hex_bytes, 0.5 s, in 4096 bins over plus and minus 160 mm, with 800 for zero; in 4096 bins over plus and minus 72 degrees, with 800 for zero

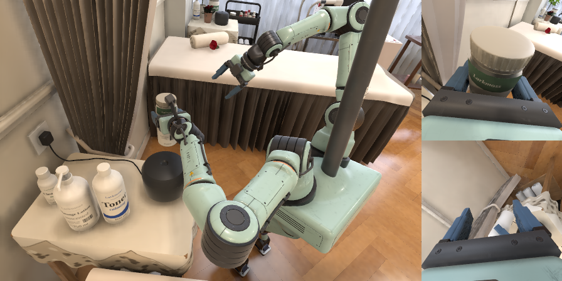R 83 419 815, -59 80 14, 60 54 -58, 80. L -116 479 689, -43 28 86, 90 0 44, 73. Camera 648, 6 65 76, 100 -9 0

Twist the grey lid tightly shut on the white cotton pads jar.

81481D7DF8257FC8072577D727E6D9A2D7FC75E531
